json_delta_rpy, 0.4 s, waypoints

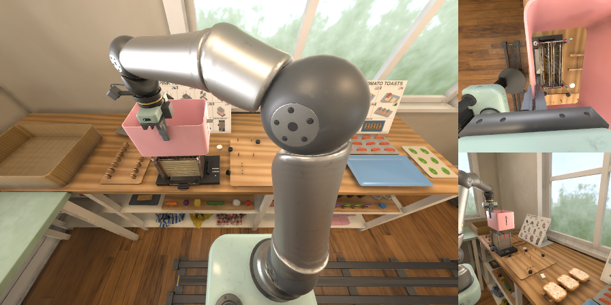R 366 351 1137, -1 -1 -100, 100 3 -1, 3. Base. Camera 9 150 1481, 64 0 -77, 0 -100 0

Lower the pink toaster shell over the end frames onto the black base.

{"arm": {"position": {"x": -9.2, "y": 8.7, "z": -126.7}, "rotation": {"roll": 0.2, "pitch": -2.0, "yaw": 0.0}, "grip": 0.00}}
